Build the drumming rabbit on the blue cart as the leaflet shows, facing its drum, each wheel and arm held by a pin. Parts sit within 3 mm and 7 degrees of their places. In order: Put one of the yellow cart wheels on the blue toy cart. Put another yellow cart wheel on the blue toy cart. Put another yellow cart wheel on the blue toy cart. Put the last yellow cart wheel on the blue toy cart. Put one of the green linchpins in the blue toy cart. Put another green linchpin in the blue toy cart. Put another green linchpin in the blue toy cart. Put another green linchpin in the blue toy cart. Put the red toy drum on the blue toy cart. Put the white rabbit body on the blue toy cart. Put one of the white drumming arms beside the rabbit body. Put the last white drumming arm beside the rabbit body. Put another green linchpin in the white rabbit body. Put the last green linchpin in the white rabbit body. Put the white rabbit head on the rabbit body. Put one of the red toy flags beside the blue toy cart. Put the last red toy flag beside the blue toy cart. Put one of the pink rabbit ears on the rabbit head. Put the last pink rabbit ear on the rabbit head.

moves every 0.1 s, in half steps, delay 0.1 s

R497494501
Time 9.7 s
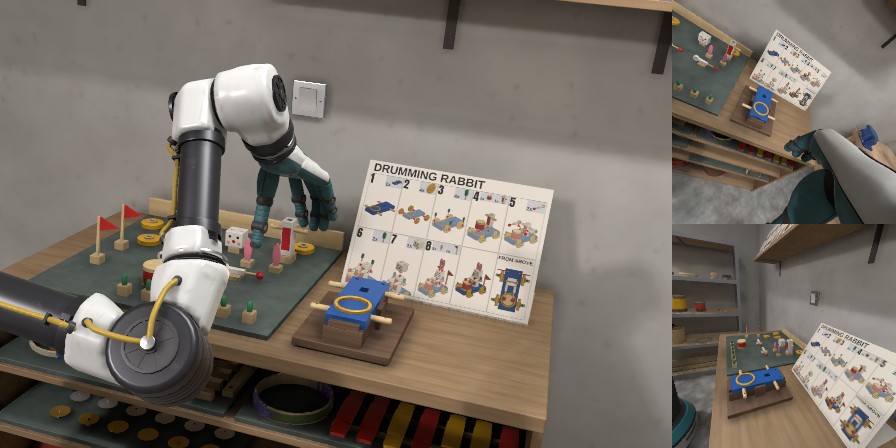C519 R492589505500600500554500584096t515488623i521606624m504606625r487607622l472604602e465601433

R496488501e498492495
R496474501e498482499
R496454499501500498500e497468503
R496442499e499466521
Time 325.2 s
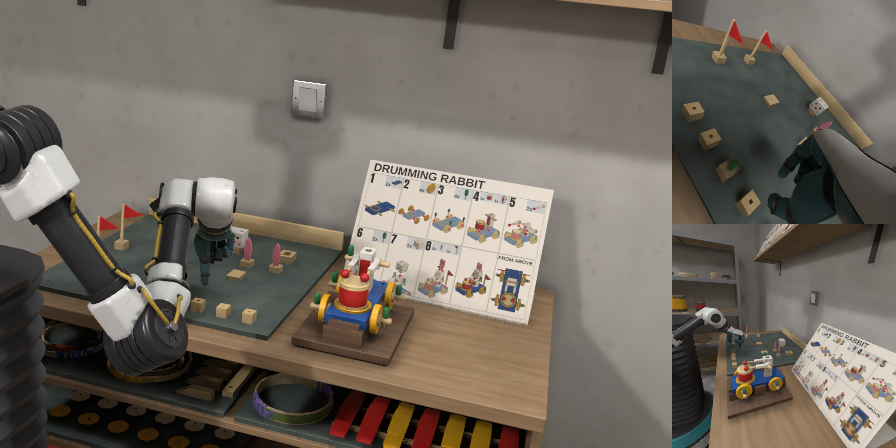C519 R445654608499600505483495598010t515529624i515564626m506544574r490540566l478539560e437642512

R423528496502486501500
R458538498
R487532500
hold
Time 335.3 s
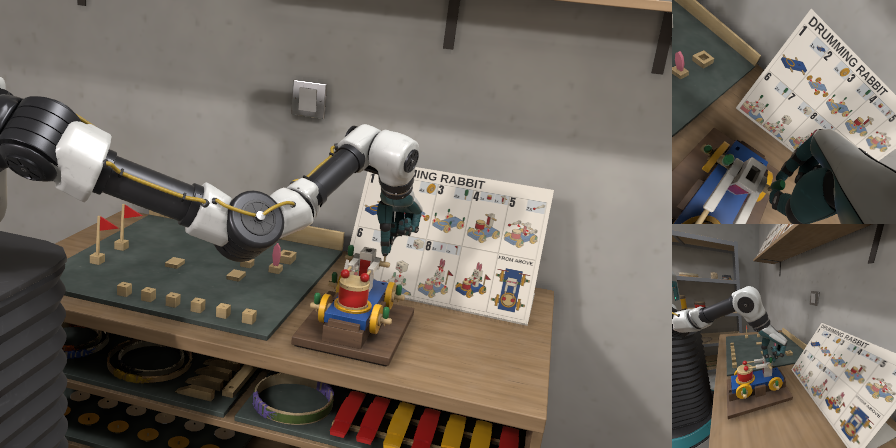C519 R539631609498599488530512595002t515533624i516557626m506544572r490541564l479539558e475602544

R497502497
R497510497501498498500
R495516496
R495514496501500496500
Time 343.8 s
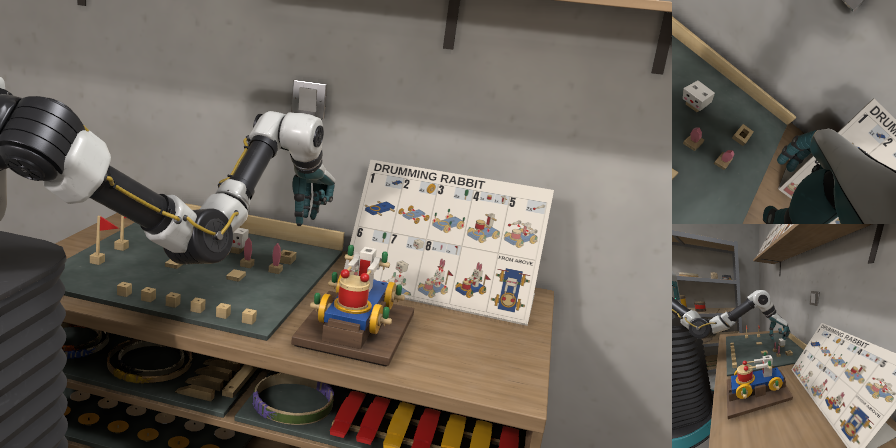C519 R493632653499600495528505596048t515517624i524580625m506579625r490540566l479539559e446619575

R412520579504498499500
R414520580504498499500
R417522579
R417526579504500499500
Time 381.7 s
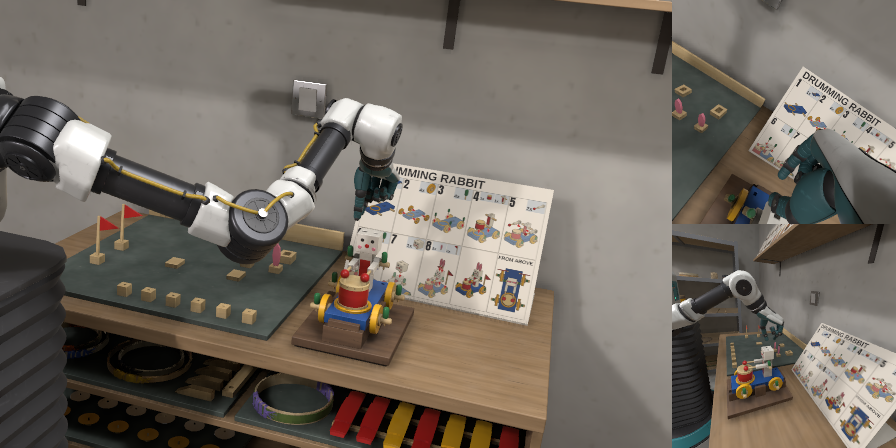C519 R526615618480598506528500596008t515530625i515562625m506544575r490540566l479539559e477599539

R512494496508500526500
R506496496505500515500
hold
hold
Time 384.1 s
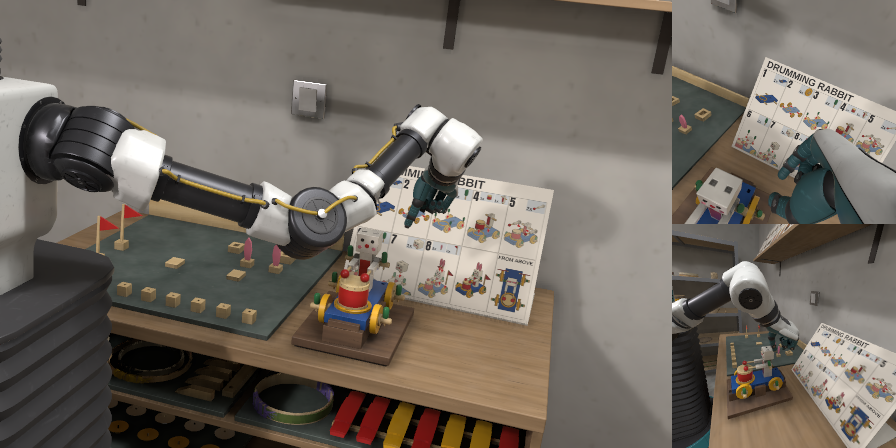C519 R549615610468594510528499596008t515530625i515562625m506544575r490540566l479539559e499596536

R497546497
R497574497
R497586497
R496592499499500502500
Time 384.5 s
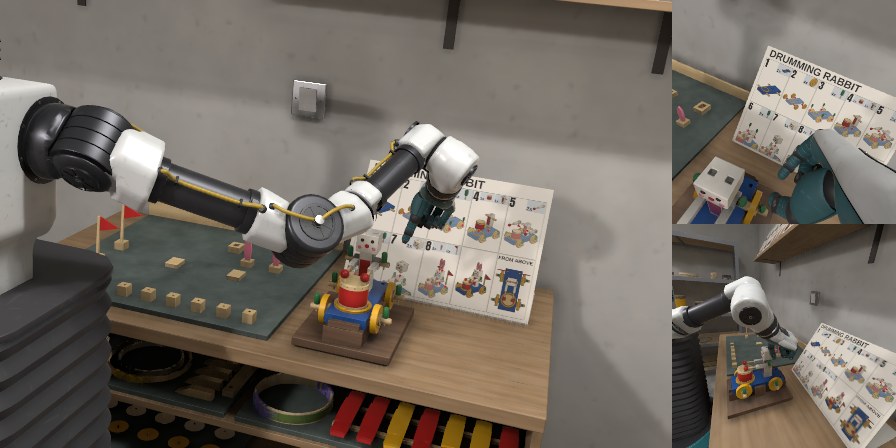C519 R549627610468594510528499596008t515530625i515562625m506544575r490540566l479539559e498600533

R496590499
R494574498
R495556496
R496526499
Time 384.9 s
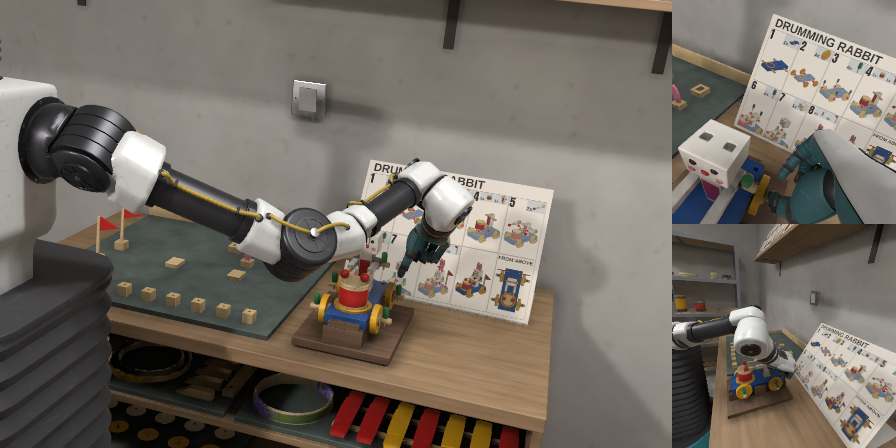C519 R549643610467594510528500596008t515530625i515562625m506544575r490540566l479539559e496605534

R496508499
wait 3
R497496497
R495496496
hold
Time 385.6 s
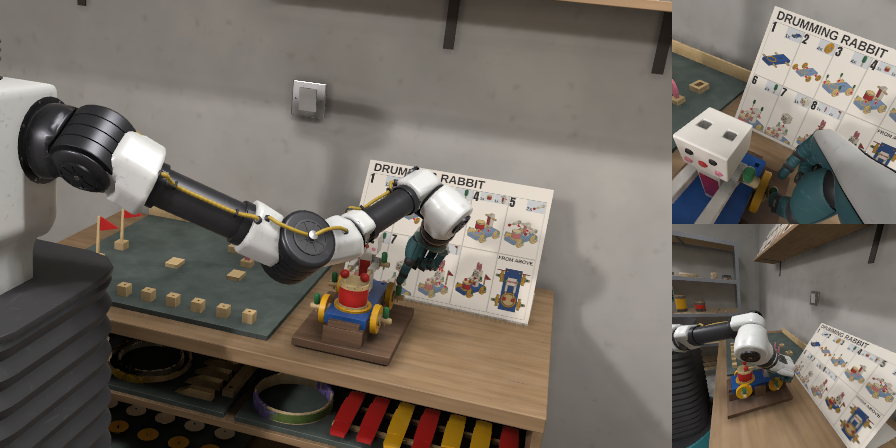C519 R549645610467594510528500596008t515530625i515562625m506544575r490540566l479539559e495606534

hold
R497494497
hold
hold
R496510499
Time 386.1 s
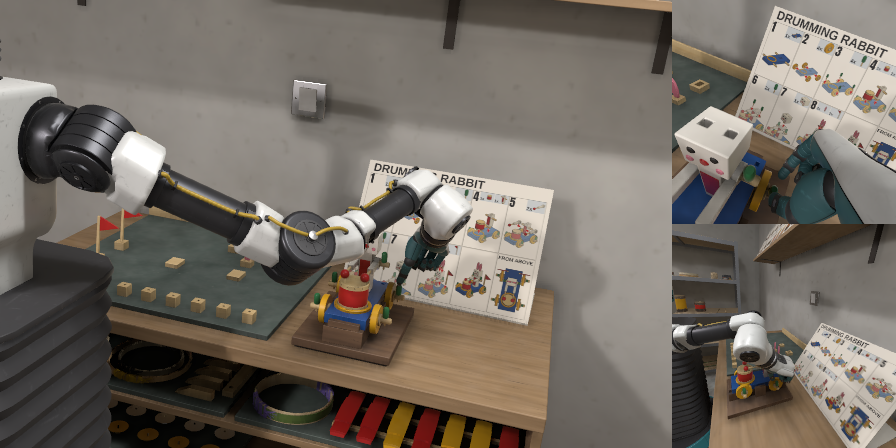C519 R549645610467594510528500596008t515530625i515562625m506544575r490540566l479539559e495606533

R496522499500502500500
R494530500
R494526498
R494516498
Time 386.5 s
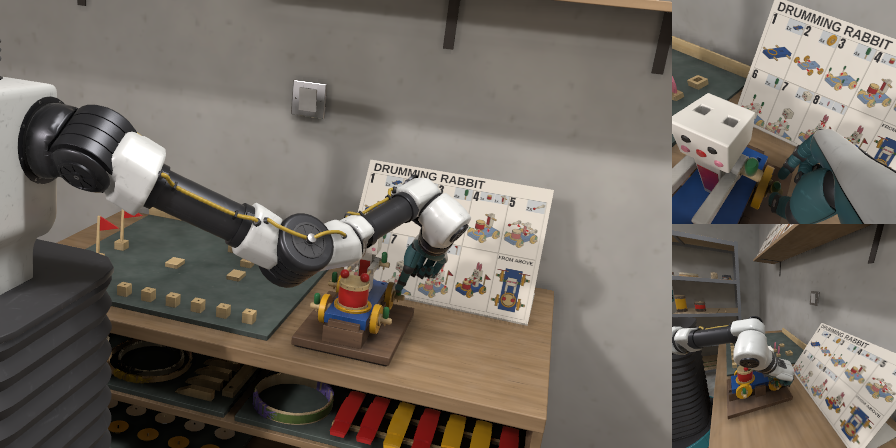C519 R549651610467594510529500596008t515530625i515562625m506544575r490540566l479539559e494608534

hold
hold
hold
R499496502
R500498506
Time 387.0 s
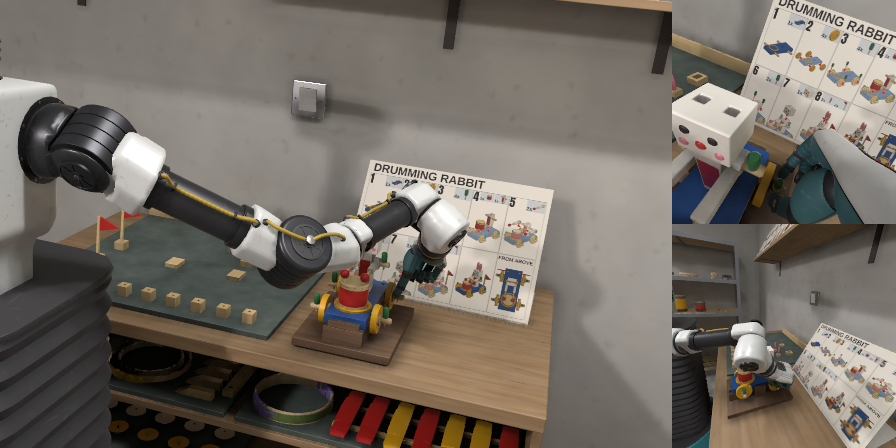C519 R549651610467594510529500596008t515530625i515562625m506544575r490540566l479539559e494608535

R499498508
R498496506
hold
hold
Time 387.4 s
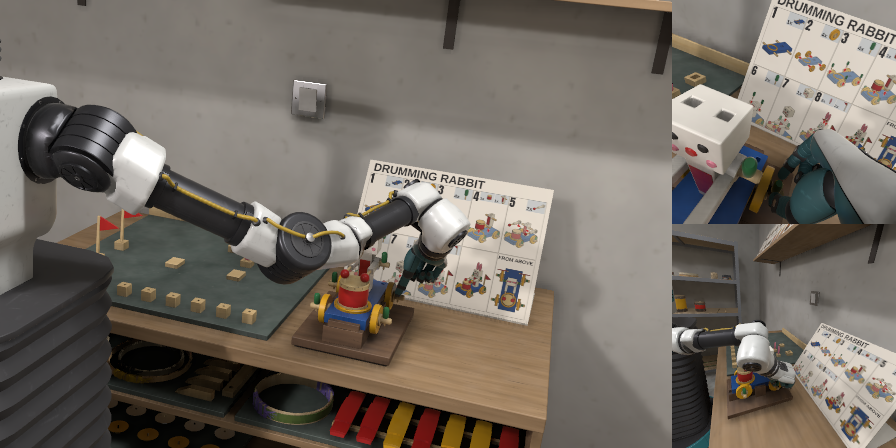C519 R549651612467594510529500596008t515530625i515562625m506544575r490540566l479539559e494607537

hold
R496494494
R495492490
R494492487
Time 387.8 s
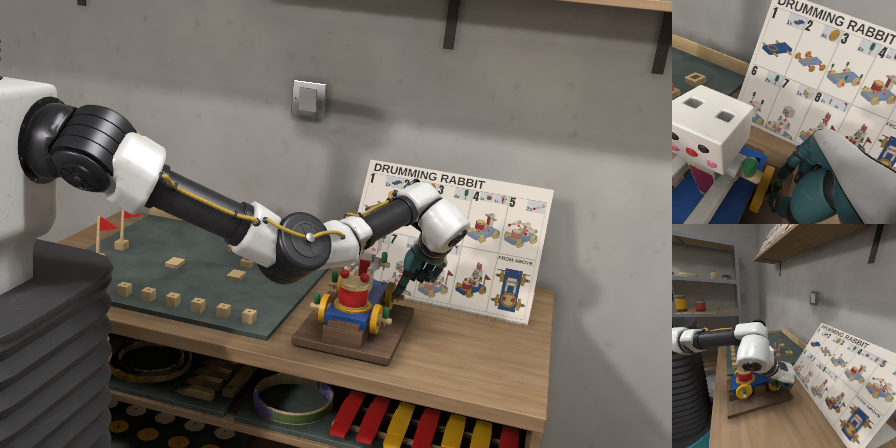C519 R549651611467594510529500596008t515530625i515562625m506544575r490540566l479539559e494608536

R493494489
R494496492
hold
hold
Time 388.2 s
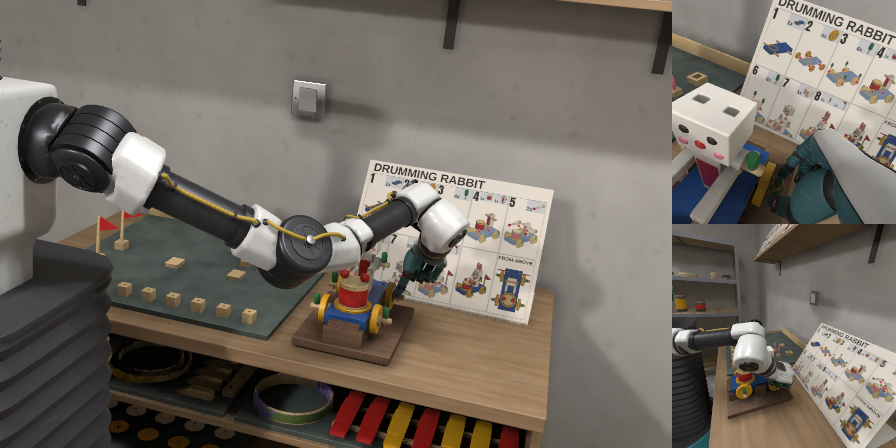C519 R549651610467594510529500596008t515530625i515562625m506544575r490540566l479539559e494608534

hold
R496478501
R497458503
R497432501
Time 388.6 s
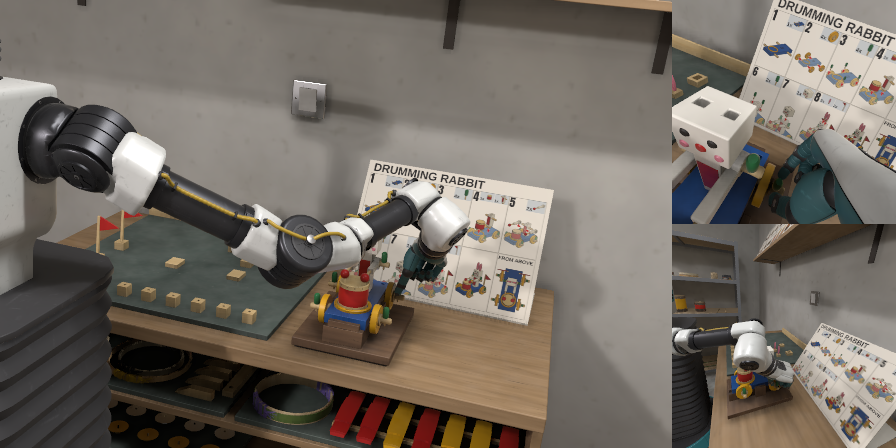C519 R549648610467594510528500596008t515530625i515562625m506544575r490540566l479539559e495607534

R498416499
R497398497
R494390498
R492384499
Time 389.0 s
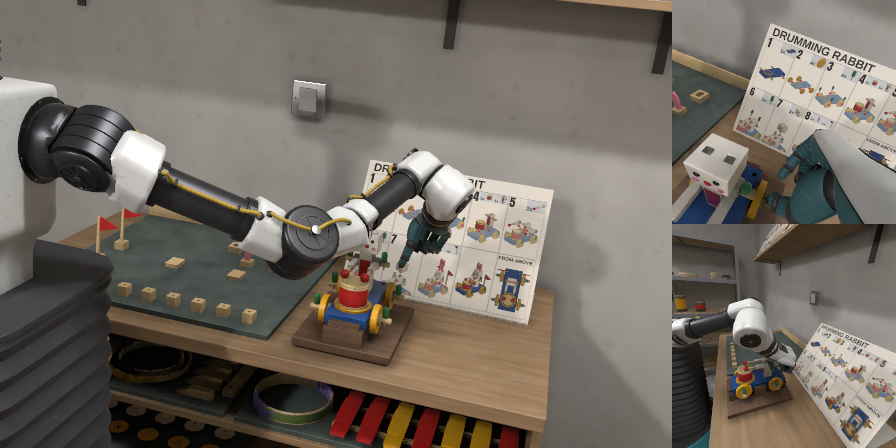C519 R549628610467594510529500596008t515530625i515562625m506544575r490540566l479539559e497601533

R483384505502502501500
R463398514504508501500
R439424527505514504500
R416464538507520505500
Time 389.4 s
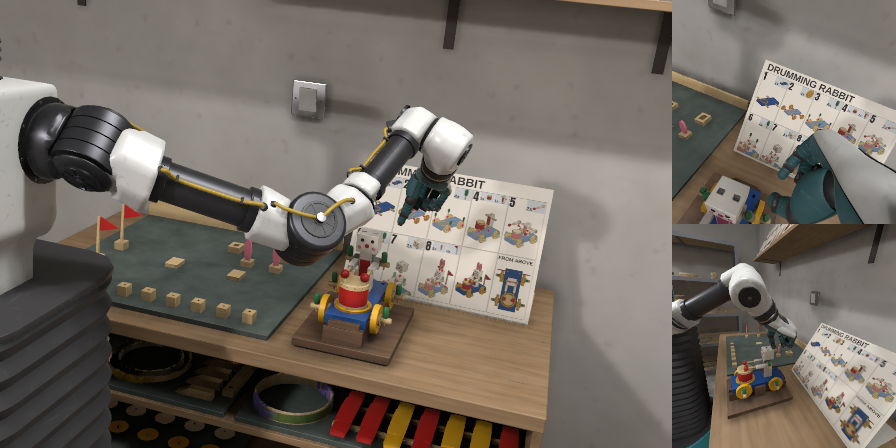C519 R541610614467593514535498594008t515530625i515562625m506544575r490540566l479539559e499598531

R405496545509522505500
R400522547509522505500
R402532548509522505500
R400536549511522506500
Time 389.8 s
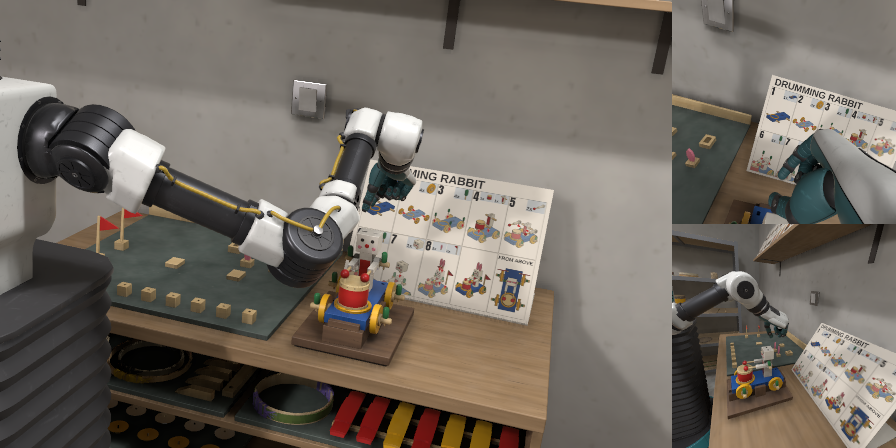C519 R524614623467592523547495588008t515530625i515562625m506544575r490540566l479539559e497605523

R402536548511522506500
R402536548509522505500
R402536548509522505500
R402536548509522505500
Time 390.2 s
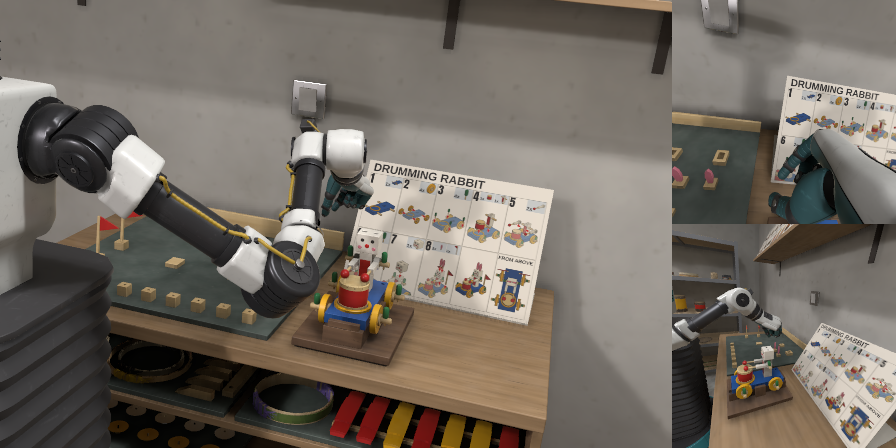C519 R506621633468589534560491579008t515530625i515562625m506544575r490540566l479539559e486622529

R405534545507520505500
R418528539505518504500
R439520529505514504500
R464510517
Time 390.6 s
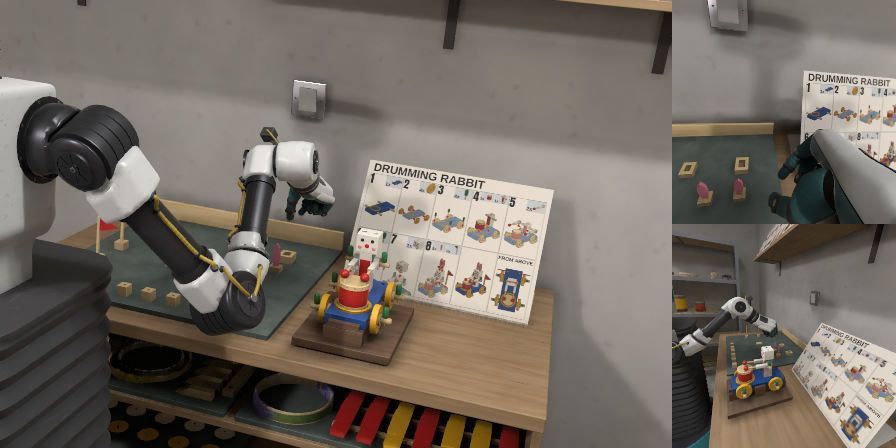C519 R490627641470586542570490571008t515530625i515562625m506544575r490540566l479539559e465637542

R485502505
hold
R499498497
hold
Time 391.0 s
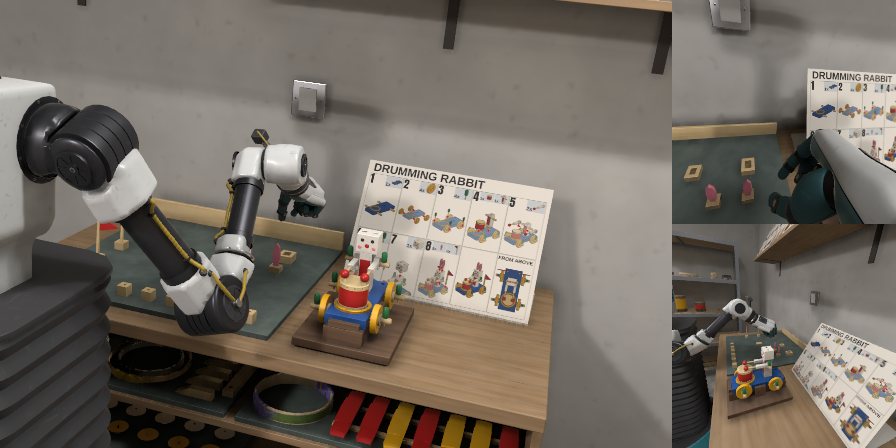C519 R489628642470585543571490570008t515530625i515562625m506544575r490540566l479539559e463638543

B500503504
B499510515
B497521531
B495532547
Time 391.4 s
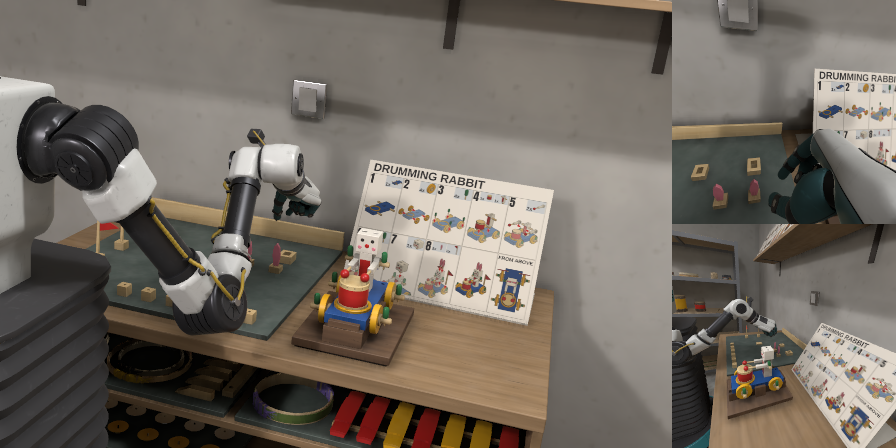C519 R481628647468585541568490573008t515530625i515562625m506544575r490540566l479539559e457638548

B493540559
B491546568
B491548571
B491548570
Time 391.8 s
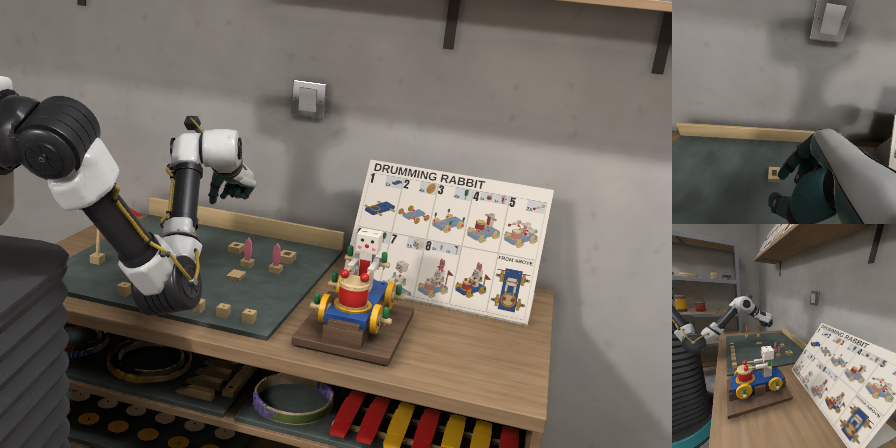C519 R436628666461585535553490584008t515530625i515562625m506544575r490540566l479539559e434638564

B492543565
B494536555
B496528542
B497517526
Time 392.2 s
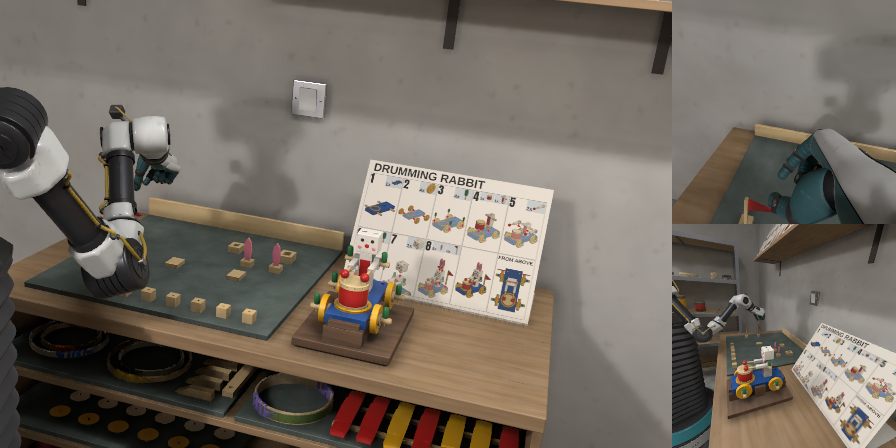C519 R397628675456586528538490592008t515530625i515562625m506544575r490540566l479539559e412638574

hold
hold
hold
hold
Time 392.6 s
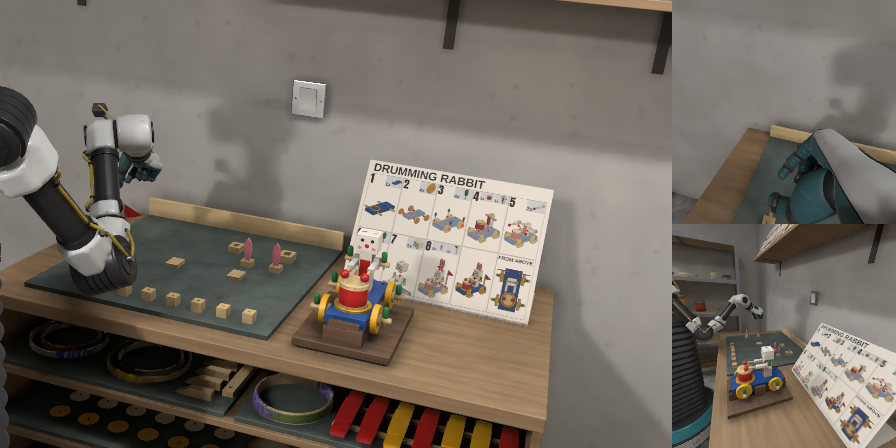C519 R394628676455585527537490593008t515530625i515562625m506544575r490540566l479539559e410638575

hold
hold
hold
hold
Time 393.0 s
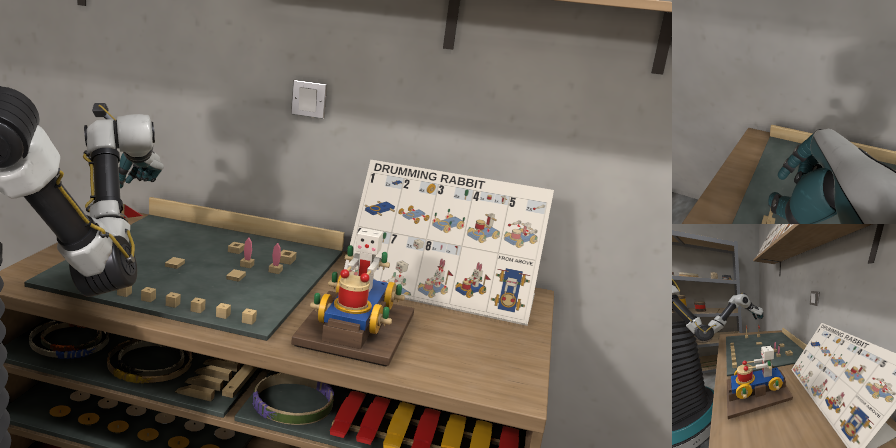C519 R393628676456585527536490593008t515530625i515562625m506544575r490540566l479539559e409638575

hold
hold
hold
R496518499t500501500
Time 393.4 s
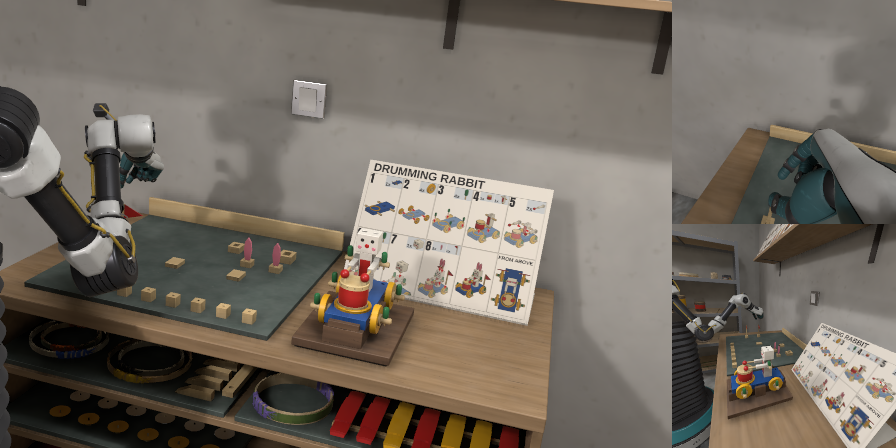C519 R393628676456585527537490593008t515530625i515562625m506544575r490540566l479539559e409638575

R494540500
R494560500
R495562502
R497554501
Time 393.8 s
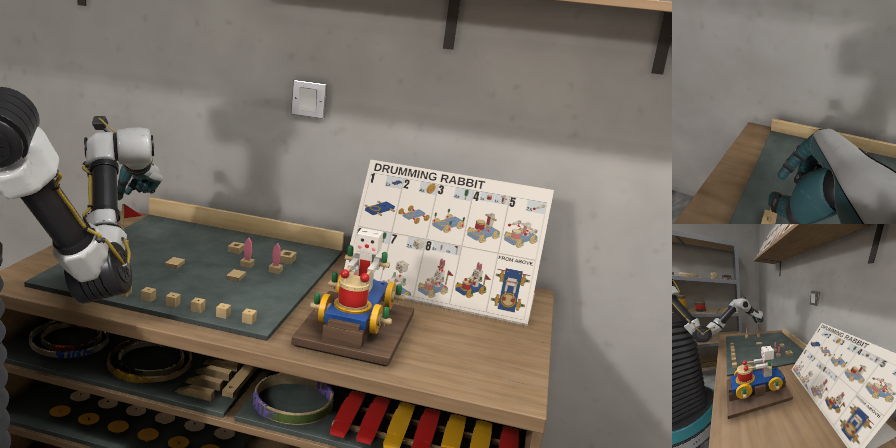C519 R393638676455585527536490593007t515531625i515562625m506544575r490540566l479539559e407641571

R498540499
R499520497
R497508497
hold
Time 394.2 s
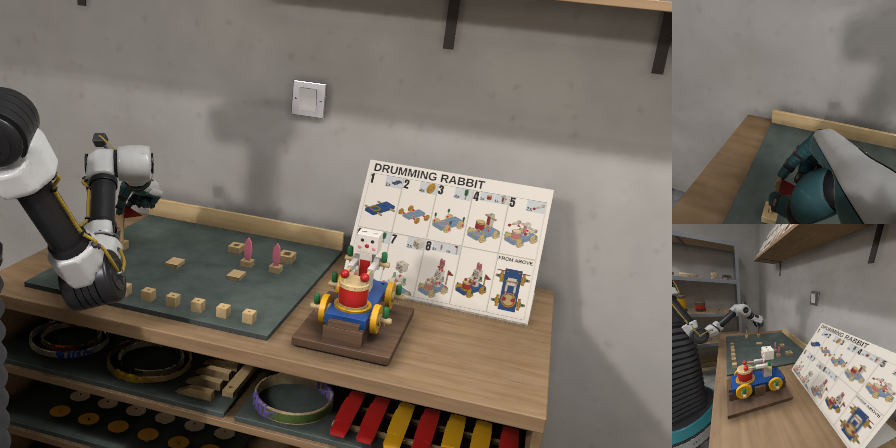C519 R393644676456585527536490593007t515531625i515562625m506544575r490540566l479539559e406643568

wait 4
R498496499
hold
hold
hold
Rt500506500i500497501
hold
Ri500495500
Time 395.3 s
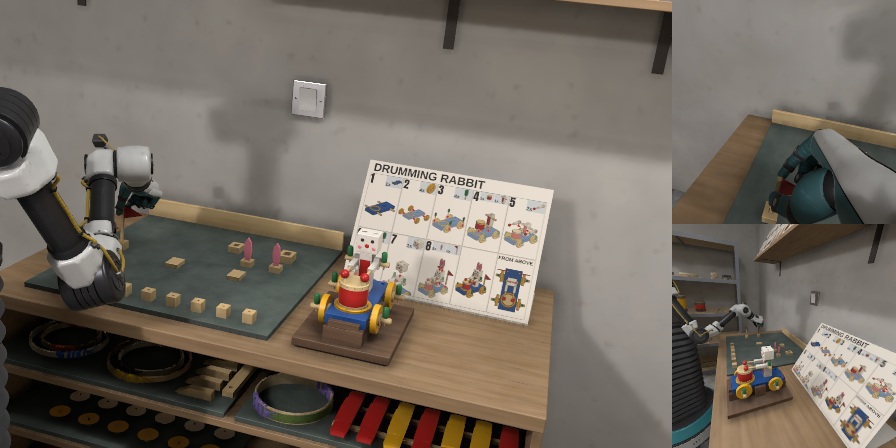C519 R393644676456585527537490593004t515533625i515561626m506544575r490540566l479539559e406643568

Rt500505500i501493500
Rt500505500i501493500
Rt500505500i501493500
Rt500503499i501495498
